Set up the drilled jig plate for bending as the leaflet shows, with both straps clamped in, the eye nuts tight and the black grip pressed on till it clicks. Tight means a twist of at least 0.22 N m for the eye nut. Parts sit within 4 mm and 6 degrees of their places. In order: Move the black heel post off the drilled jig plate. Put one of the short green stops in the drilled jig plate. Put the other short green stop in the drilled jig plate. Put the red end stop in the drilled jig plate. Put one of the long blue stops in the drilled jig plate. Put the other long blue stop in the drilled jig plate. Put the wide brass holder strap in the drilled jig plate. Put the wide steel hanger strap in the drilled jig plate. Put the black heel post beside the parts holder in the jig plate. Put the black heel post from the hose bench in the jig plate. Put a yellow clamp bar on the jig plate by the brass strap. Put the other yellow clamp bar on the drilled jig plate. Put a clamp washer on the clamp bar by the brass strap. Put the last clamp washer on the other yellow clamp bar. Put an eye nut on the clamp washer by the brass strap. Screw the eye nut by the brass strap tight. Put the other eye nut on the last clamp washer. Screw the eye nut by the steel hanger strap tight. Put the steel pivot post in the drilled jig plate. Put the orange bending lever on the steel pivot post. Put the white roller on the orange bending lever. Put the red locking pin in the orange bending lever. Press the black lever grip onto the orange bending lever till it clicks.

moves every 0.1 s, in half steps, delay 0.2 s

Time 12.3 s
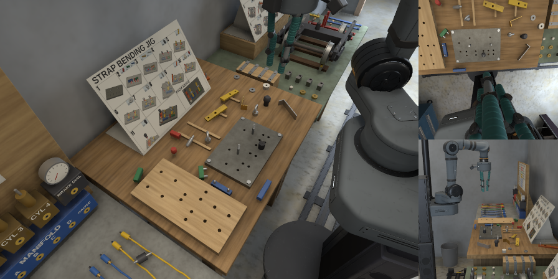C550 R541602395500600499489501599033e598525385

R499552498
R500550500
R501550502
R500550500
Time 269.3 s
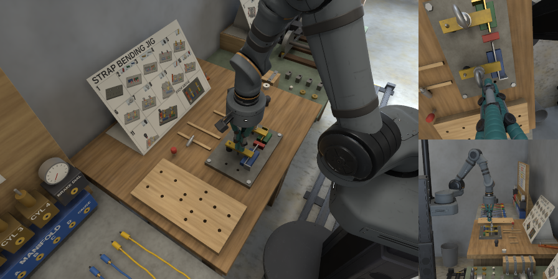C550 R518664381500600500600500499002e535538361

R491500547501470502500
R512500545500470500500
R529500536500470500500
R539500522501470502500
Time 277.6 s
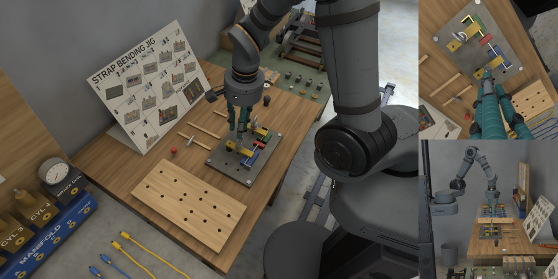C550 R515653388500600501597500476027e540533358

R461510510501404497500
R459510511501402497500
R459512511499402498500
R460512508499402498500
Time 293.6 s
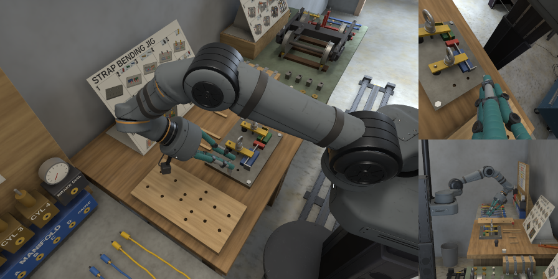C550 R511656363575566503561432459017e501573347

R523496526545544488500
R519510521536534489500
R514524517526524492500
R508538509515514494500
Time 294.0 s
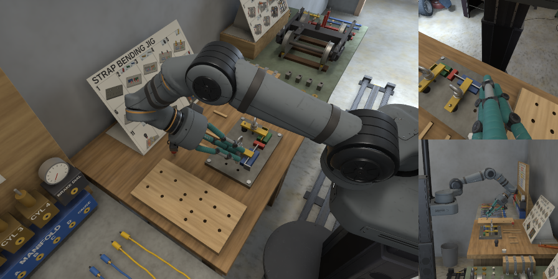C550 R517656369580559497533452419017e501577354

R502546503
R500546500501500502500
R500540500
R500526500
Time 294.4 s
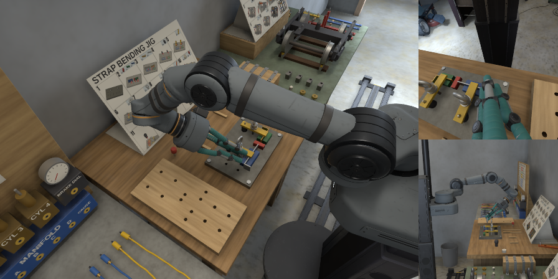C550 R519666371582557495523459412017e499586356

R500516500
R500508500
R500504500
hold
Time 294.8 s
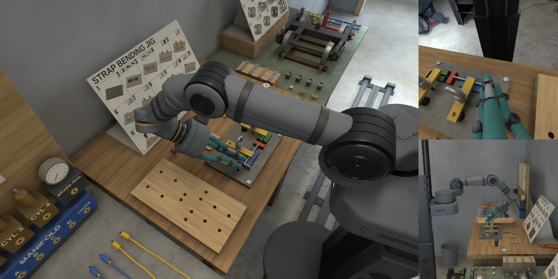C550 R519670371582557495524459412017e499589356

hold
hold
R498500501
R495500503
R495504503
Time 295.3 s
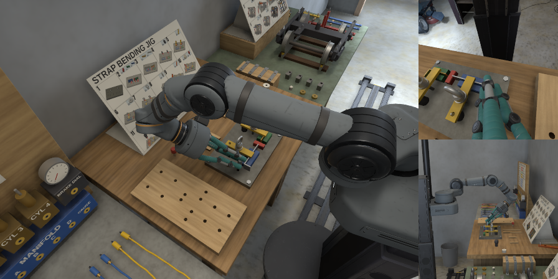C550 R519670371582558495524459412017e499589356

R497508502
R500510500
R502510499501502502500
R500510500
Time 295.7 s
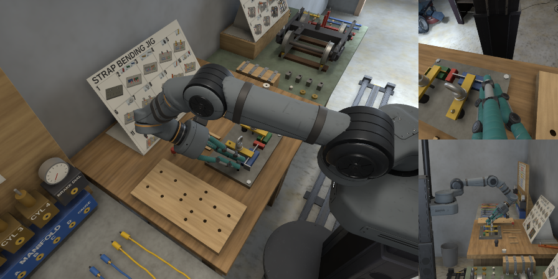C550 R518672372582557495524459412017e498591357

R500500500500500500500
hold
hold
hold
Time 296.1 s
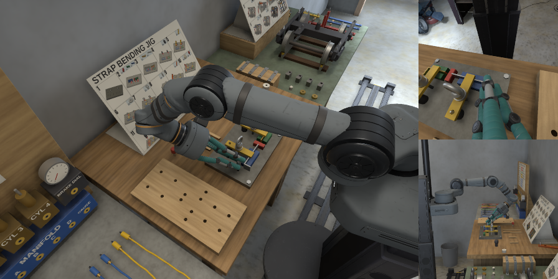C550 R518672372582557495523459412017e498591357

hold
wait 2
R499498498498500501500
R499498496
R501504497498500501500
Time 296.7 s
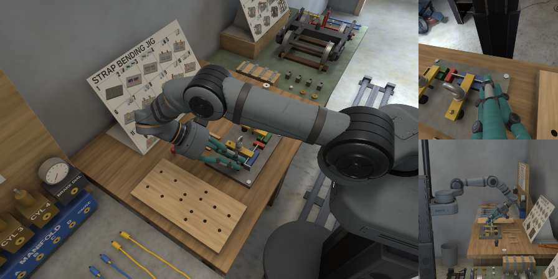C550 R518672371582558495523459412017e498590357

R500510500
R500512500
R500510500
R500510500
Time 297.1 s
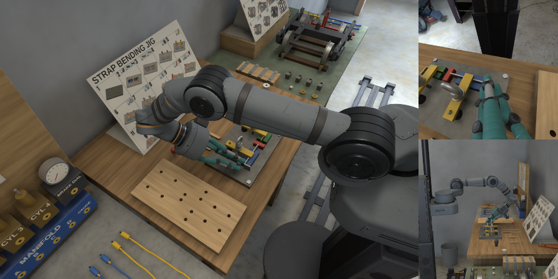C550 R518673371581558494524458412017e498592357

R500510500
hold
hold
R500500500
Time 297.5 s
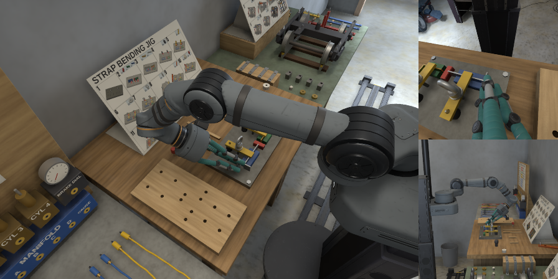C550 R518675371581558495524458412017e498593357

hold
hold
hold
R500500500500500500515
R500500500500500500508
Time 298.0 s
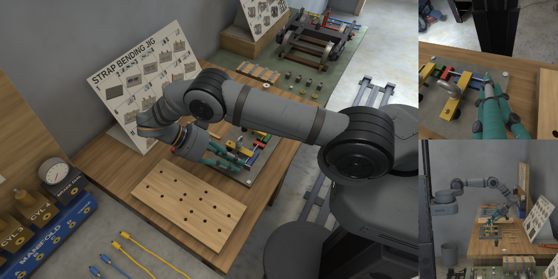C550 R518675371581558494524458412017e498593357

hold
hold
R500498500
R500480500
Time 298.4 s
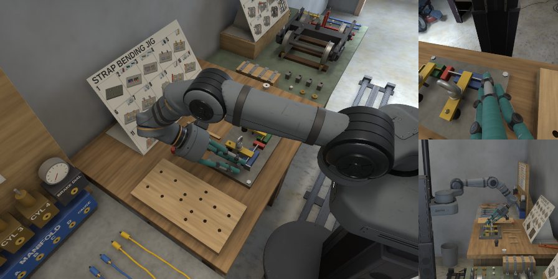C550 R518675371581558495524458412025e498593357

R500458500
R500436500
R500424500
R500430500500500500500
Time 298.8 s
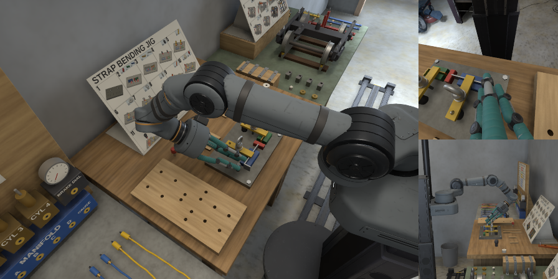C550 R518664371581559495524459412025e499585356

R500448500
R500470500
hold
hold
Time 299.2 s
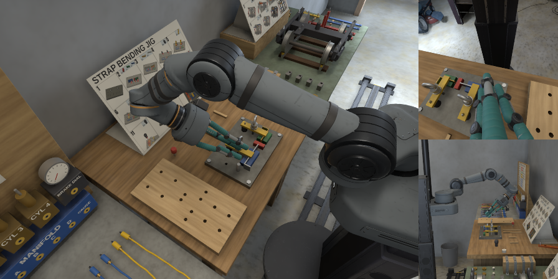C550 R518654371581559495524459412025e501575355

hold
hold
B499494500
B497484500
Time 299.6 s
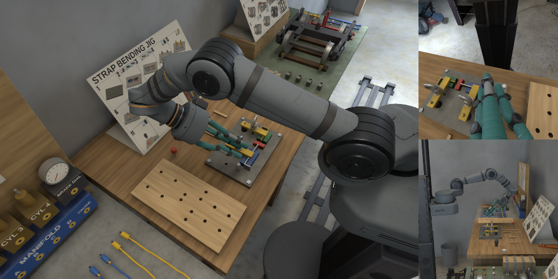C550 R518654371581558495524459412025e501576356

B494472500
B491461500
B489452500
B488445500
